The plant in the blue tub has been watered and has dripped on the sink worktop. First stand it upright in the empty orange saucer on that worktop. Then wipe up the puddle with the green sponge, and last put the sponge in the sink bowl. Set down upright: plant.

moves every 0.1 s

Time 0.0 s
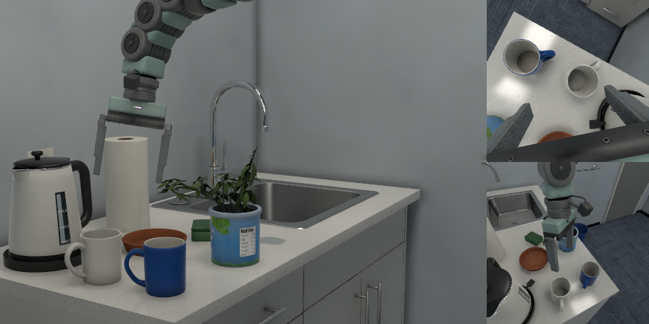C509 R444560578486597481402483487110e498466567

hold
B500498502
B500494506
B499488511
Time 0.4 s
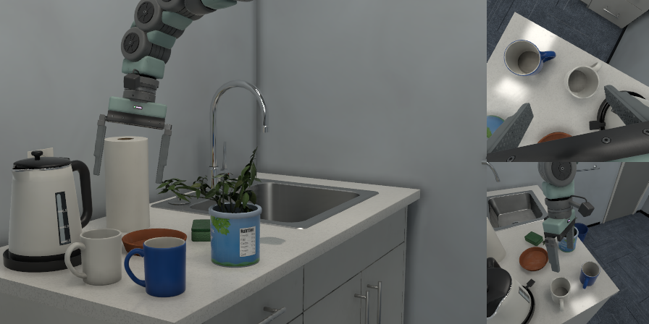C509 R445560578486597480402483485110e498466567

B498481517
B498475524
B498470529
B498464534
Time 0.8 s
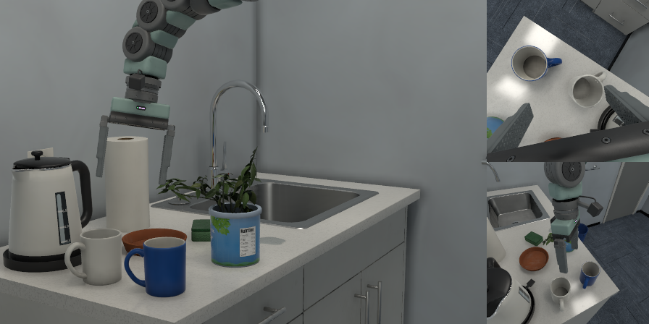C509 R447560573488597479404483478110e501466566

B498459539
B498454544
B498450548
B498446552
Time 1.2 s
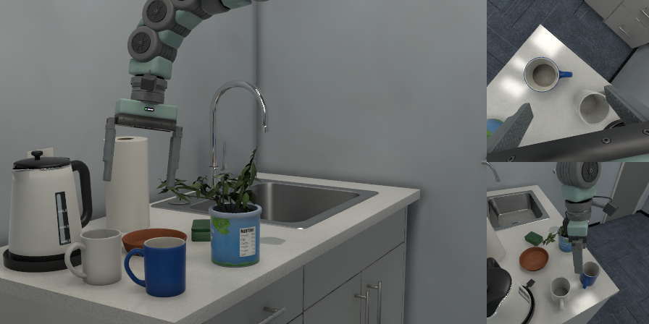C509 R453560564491597478408483464110e507466565

B498442556
B498438559
B499435561
B499433563
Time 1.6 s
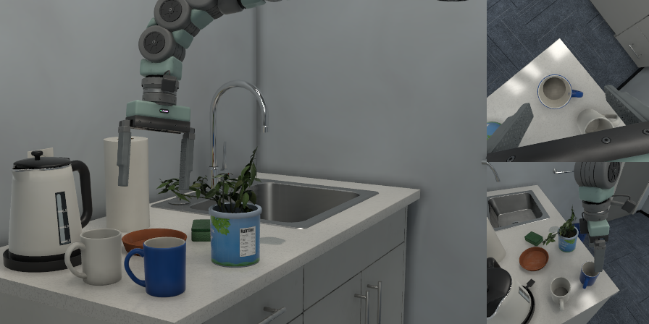C509 R462560555495597477416483448110e514466565

B498432566
B498430567
B498429568
B499429568
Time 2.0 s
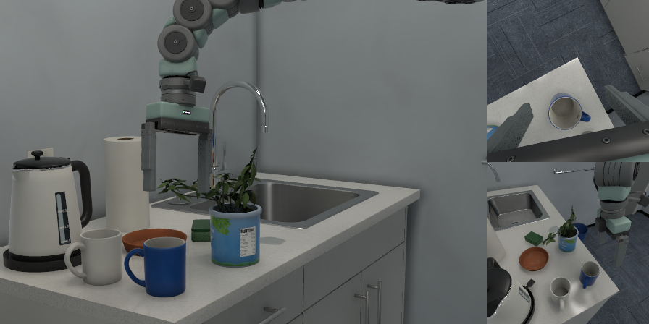C509 R474560546500597476429483432110e523466567

B499429568
B498430567
B498431565
B498433564
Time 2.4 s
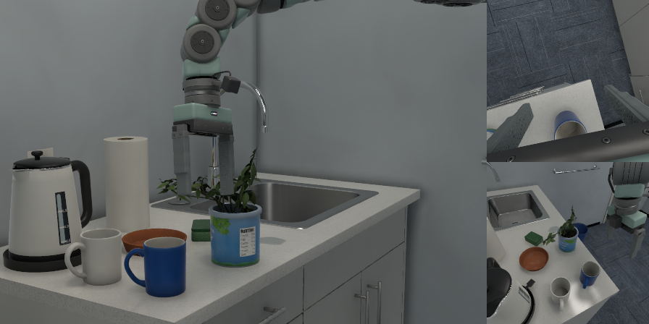C509 R487560540505597477445483418110e531466571

B499436562
B498439559
B498441556
B498445552
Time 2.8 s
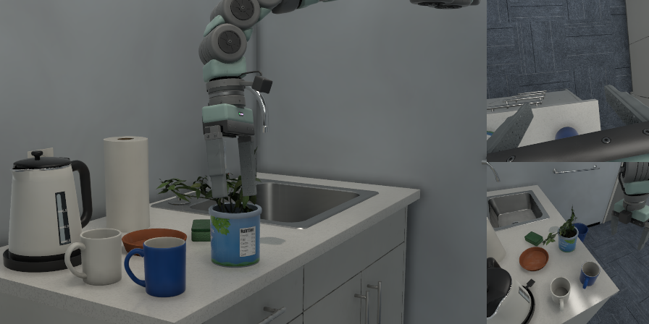C509 R499560537509597478461483410110e537466576

B498449548
B498454544
B498459540
B498464535
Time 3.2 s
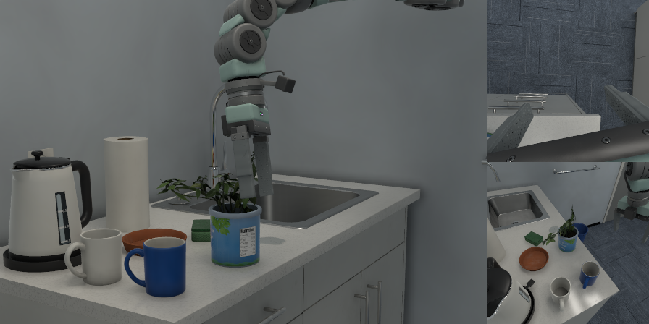C509 R509560536512597479473483405110e541466580

B498469529
B499475524
B499481518
B499487513
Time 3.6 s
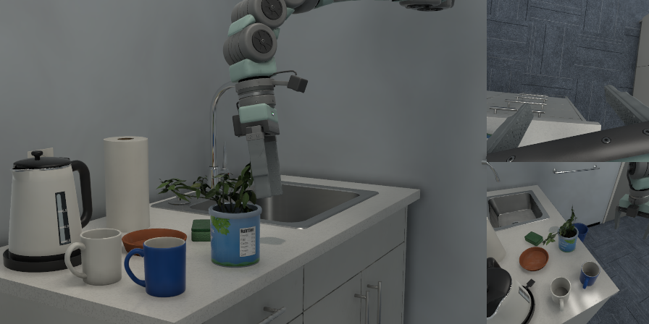C509 R513560536513597480480483404110e543466582

B499493507
hold
hold
R499501499501498501500
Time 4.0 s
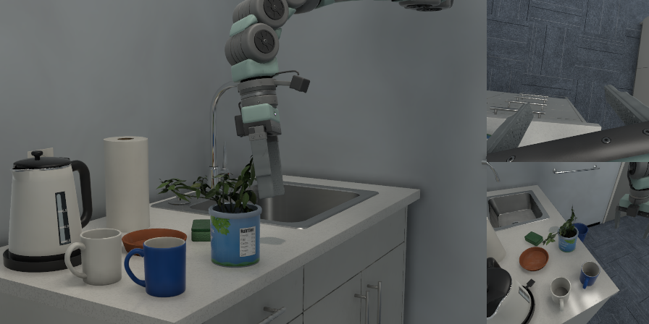C509 R514560536514597481481483403110e543466583

R498502499501496503500
R496505499502493505500
R494507498504490507500
R492508498505488509500
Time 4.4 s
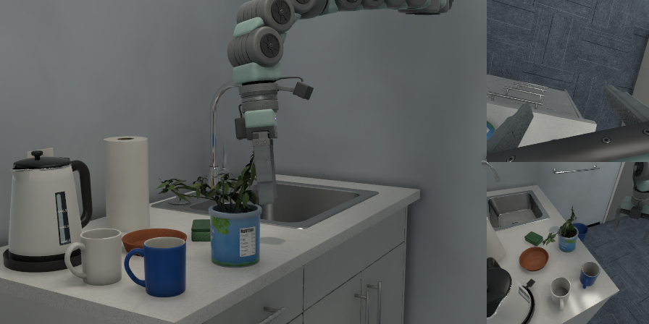C509 R512562536507599486494487401110e545470581

R491507496505486511500
R492509497505486511500
R493507495505486510500
R493508497506486509500
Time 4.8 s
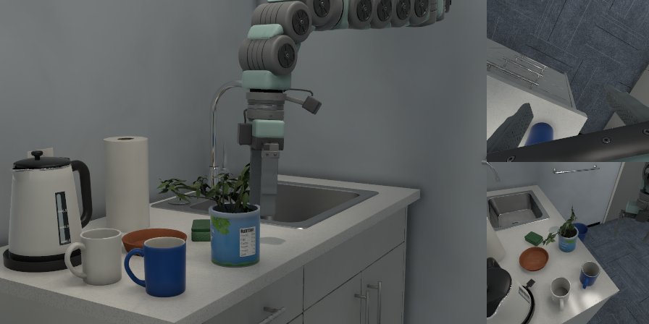C509 R509566534494600495516496401110e549478578

R492507496505486510500
R493506496505485510500
R494506498506485509500
R494505497506485509500
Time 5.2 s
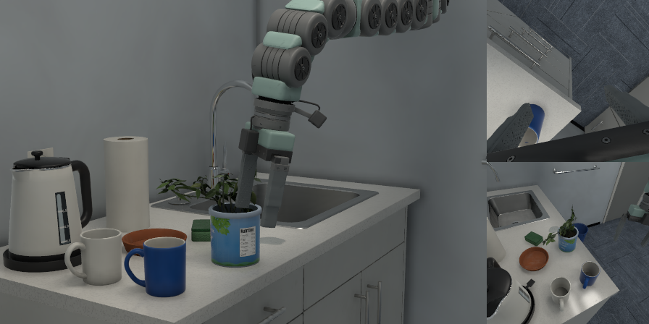C509 R506568533481598501538508408110e553482574

R495505497506485509500
R496505498507485508500
R496505499507486508500
R497504499507485508500
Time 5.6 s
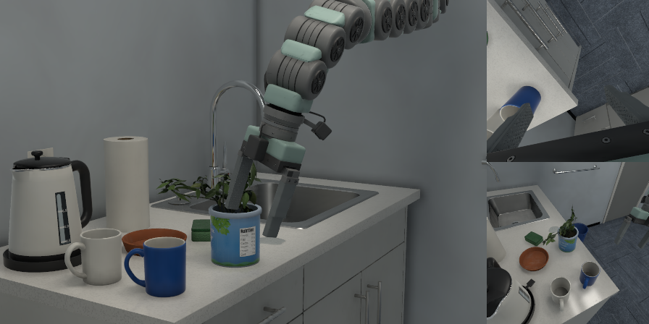C509 R504571532469595505556522420110e558484571

R499505500508485507500
R498504500508485507500
R499503499508485507500
R501505501508485507500
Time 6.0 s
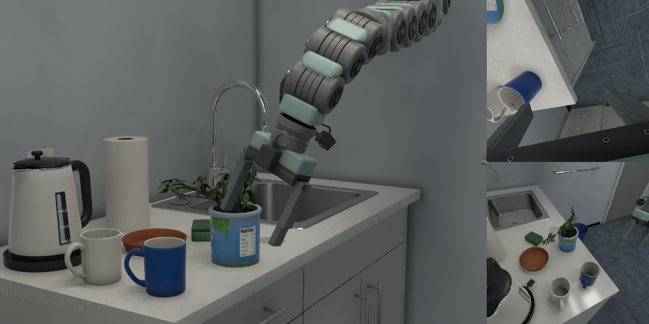C509 R504572532458591508569537438110e564489570

R500502500508485506500
R502504502509485506500
R501503502509486506500
R503504503509486506500
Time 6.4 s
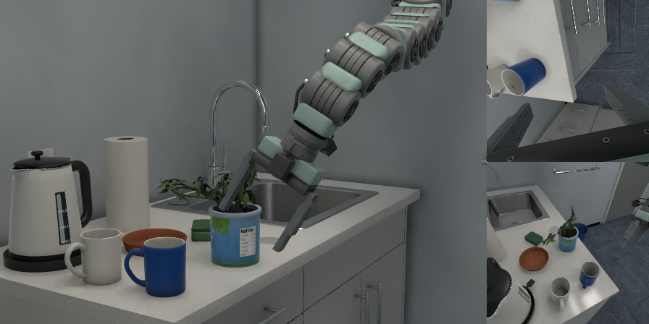C509 R504574533449585509577550460110e570497571

R503503503509485506500
R503504504509485506500
R504505504509485505500
R504503503509485505500
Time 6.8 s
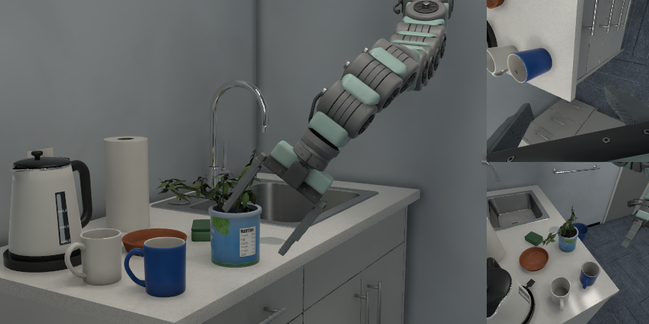C509 R506575534440580507579560485110e576507575

R505504506510486505500
R506503506510486506500
R506504507510485505500
R506505510510485505500
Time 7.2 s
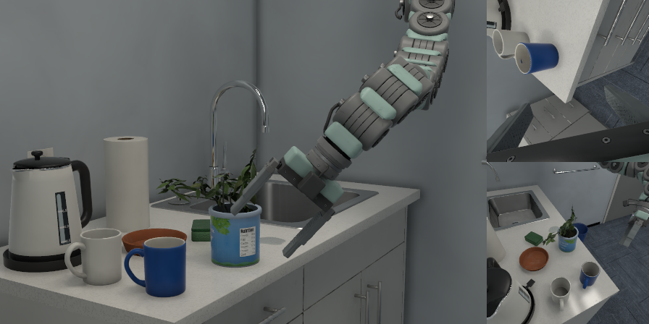C509 R508577537433574505574566512110e582516581

R506503508510486505500
R507506510510486505500
R507503509510486505500
R508505513511486505500
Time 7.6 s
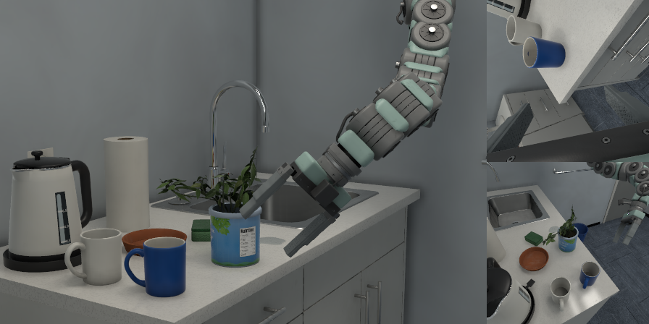C509 R511578542428569501564567537110e587525590

R508503511510486505500
R507506515511486505500
R507505516511486505500
R507504518511487505500
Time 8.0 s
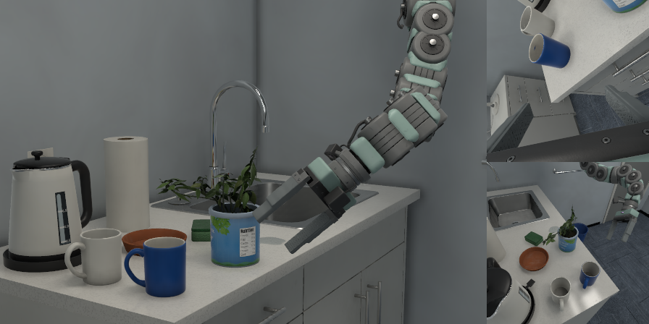C509 R515580548423564496549563560110e590533601

R507504519511487505500
R507505521511487505500
R507505523512487506500
R506504525512487506500
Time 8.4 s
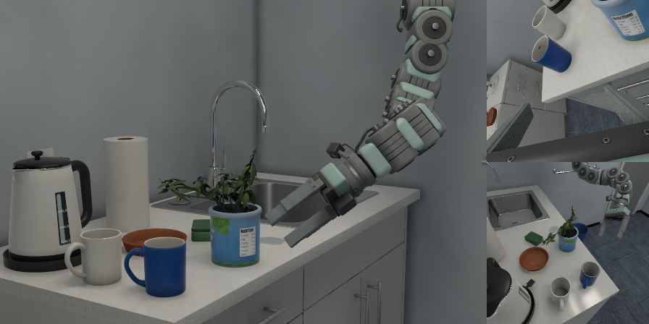C509 R518582557419559491530554578110e591540615

R506504527512488505500
R504504530512488506500
R503504531512488506500
R503503533512488506500
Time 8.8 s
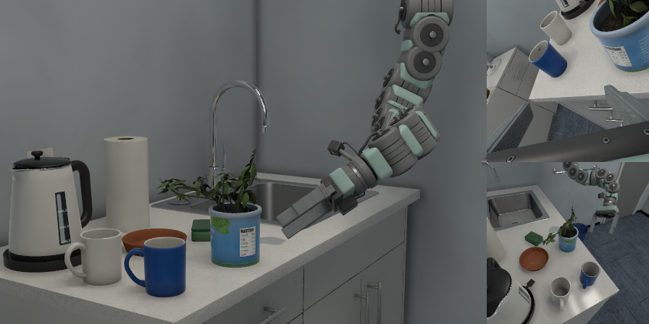C509 R520583570417554486511541591110e589545633

R501502536513488506500
R499502539513489507500
R497502542513490507500
R495502545513490507500
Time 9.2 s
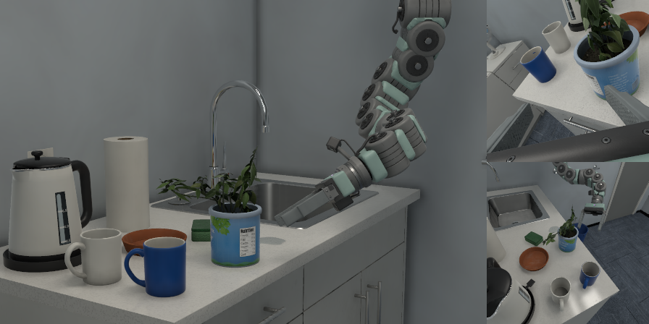C509 R520584587415549481492522597110e584546653

R493501548513490507500e490495552
R492501546512491507500
R493501541511493506500
R494501531509495505500
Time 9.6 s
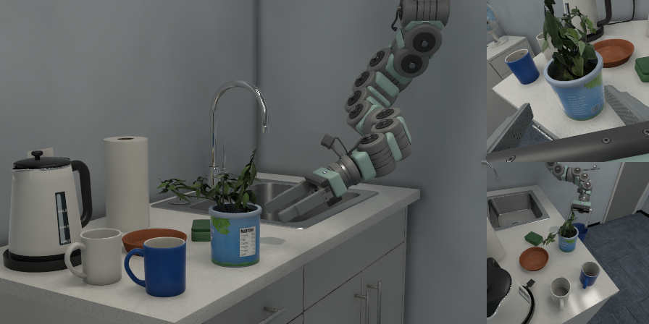C509 R517584606413544479478503597110e580542674

R497500519505497503500
R498500509
hold
R500499499500500500500
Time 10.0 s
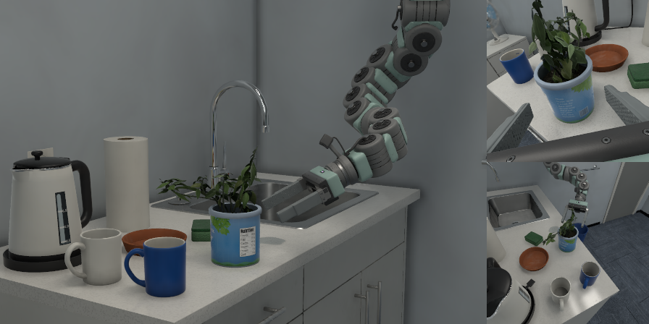C509 R516584610413543478476500597110e579541680

hold
R499500499
R494502498
R489505497
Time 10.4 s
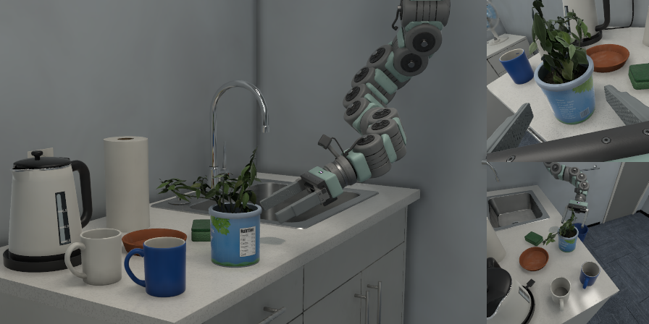C509 R515585609413543478476500597110e579541679

R481510495
R475513494
R473513494
R475513494
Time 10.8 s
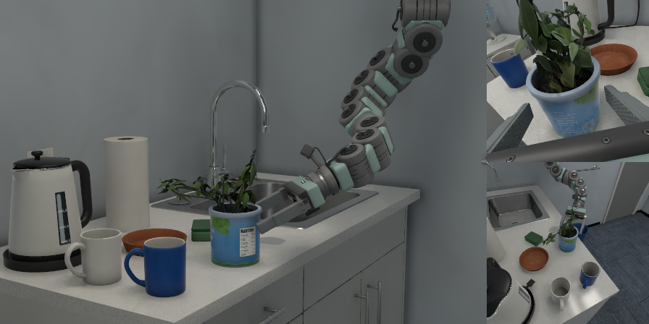C509 R504590606412543479476500597110e575543676

R480510495
R484509496
R485509497
R486507496
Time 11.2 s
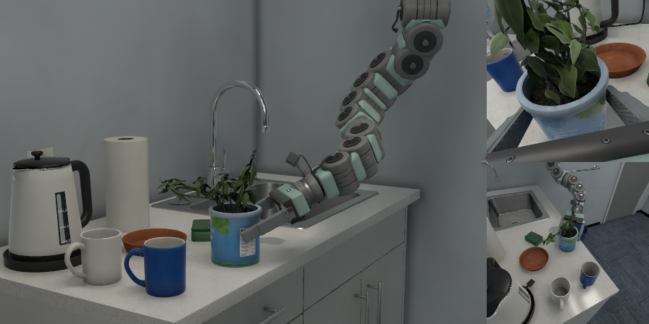C509 R497594604412543479476500597110e573544672

R487506497
R490505497
R495503498
hold
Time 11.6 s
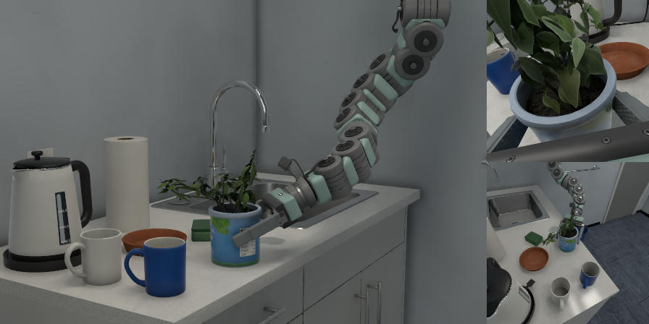C509 R493596603413543478476500597110e571545670

hold
R500500500500500500496
hold
hold
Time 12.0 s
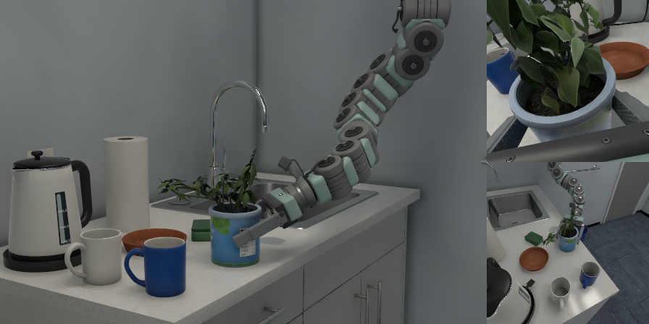C509 R493596604413543478476500597108e571545670

hold
R500500500500500500496
hold
R500500500500500500496
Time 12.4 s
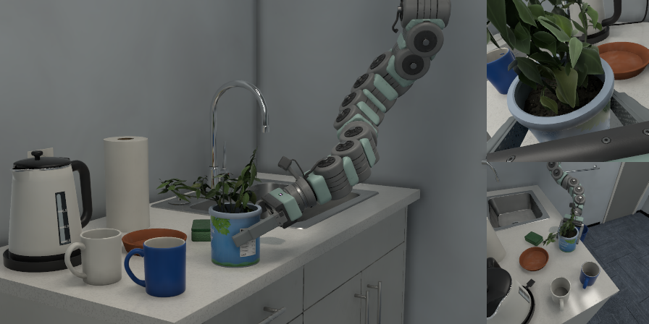C509 R493596604413543478476500597105e571545670

hold
hold
hold
R499494500
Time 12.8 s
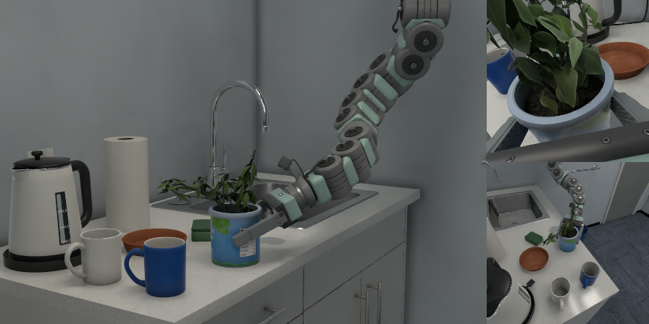C509 R493596604413544478476500597105e571545670

R499487500500501500500
R497477500500502500500
R496469501500503501500e496488500
R487468506500505501500
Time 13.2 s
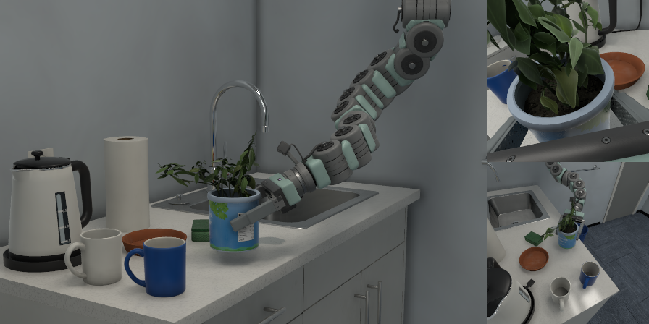C509 R492586605412544482480500598105e569541670

R477473510500508501500
R467481516500510501500
R463491519500511501500
R460496519500511501500
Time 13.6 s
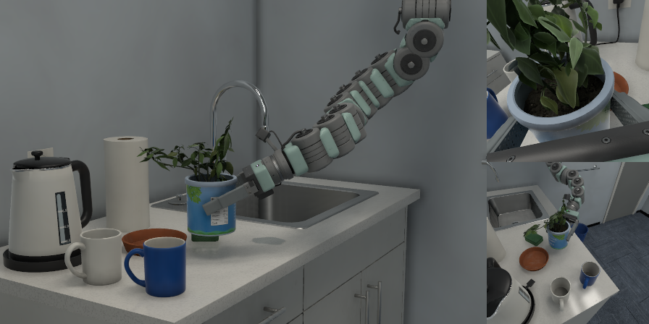C509 R478580612410544495495500600105e564537667

R460497518500511501500
R460498521500512500500
R461498520499512500500
R461498520500511501500
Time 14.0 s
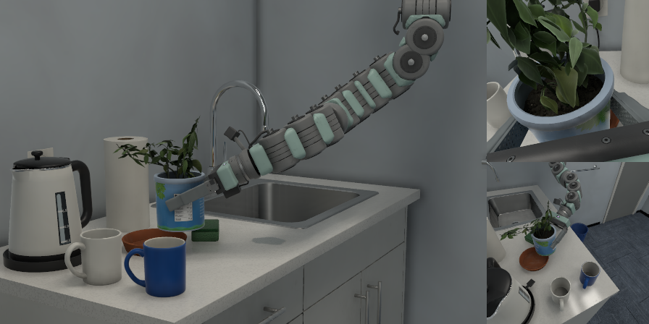C509 R460580621411544511512500599105e558536658

R462499520500511501500
R466503517500510500500
R472506513500508500500
R485510507500505500500
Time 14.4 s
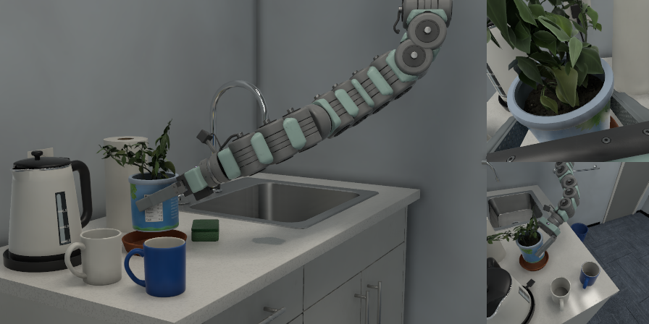C509 R446583628413544523525500597105e552535646

R496510503
R501506499
hold
hold
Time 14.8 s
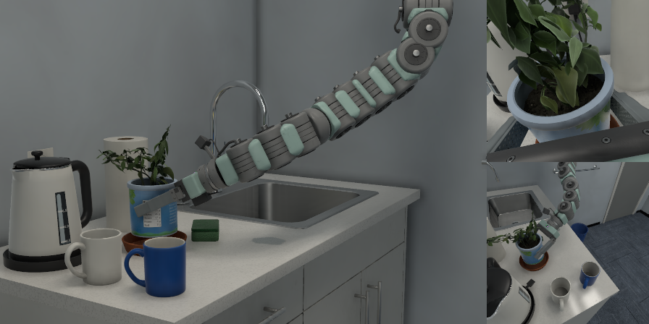C509 R446585628413544523526500597105e552536642

hold
hold
hold
hold
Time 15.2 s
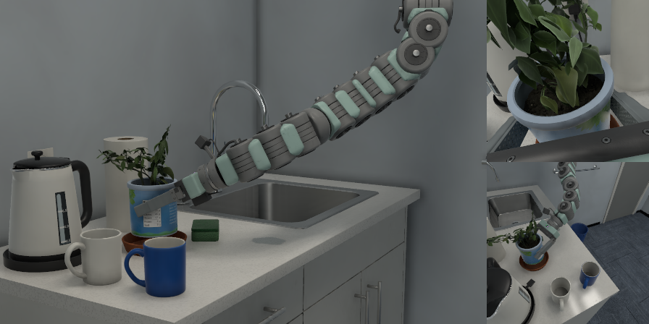C509 R446585628413544523526500597105e552536642

R499498499
hold
hold
hold
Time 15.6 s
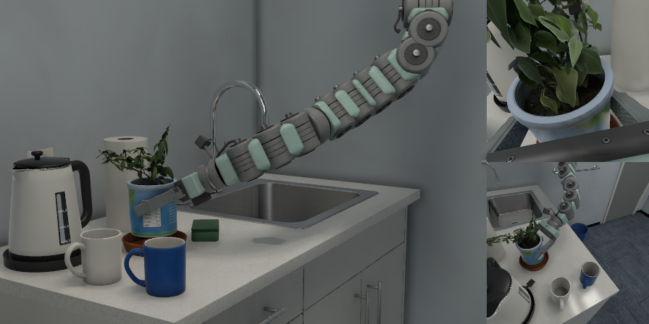C509 R446585628413544523526500597105e552536642

R500502500500500501500
R500507500
R500513500
R500516500
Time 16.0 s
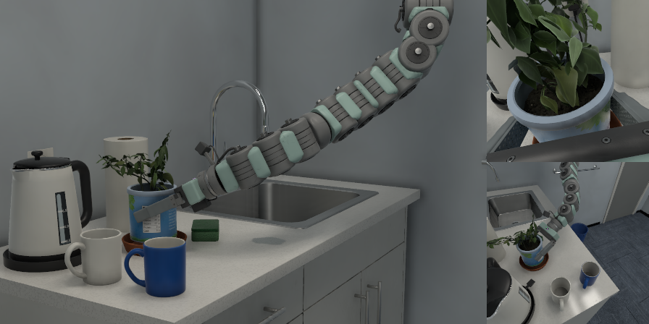C509 R446590628413543523526500597105e553537640

R500513499
R501509499
R500504498
R500504501500500500510
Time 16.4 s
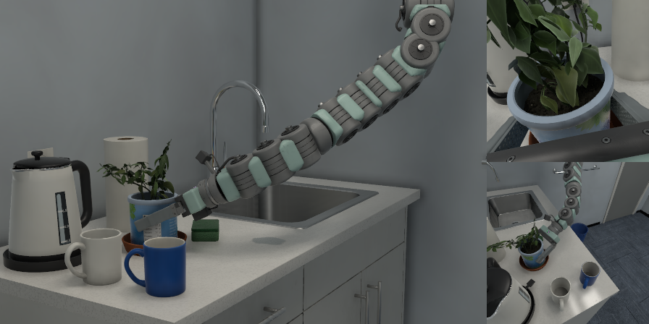C509 R446594628413543523526500597105e554538635

hold
R500501500
hold
hold
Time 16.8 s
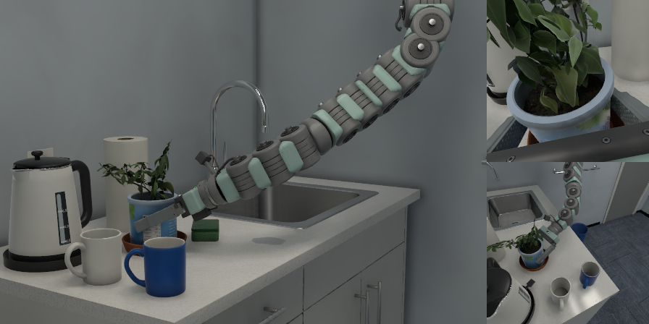C509 R446594628413543523526500597110e554538635

hold
hold
hold
hold
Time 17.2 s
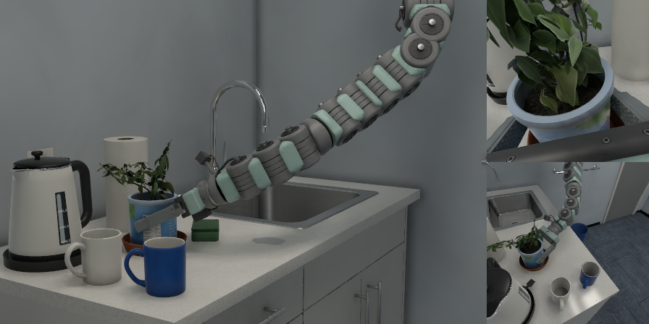C509 R446594628413543523526500597110e554538635

R503497499
R508495497
R515493497
R520490493500500500500
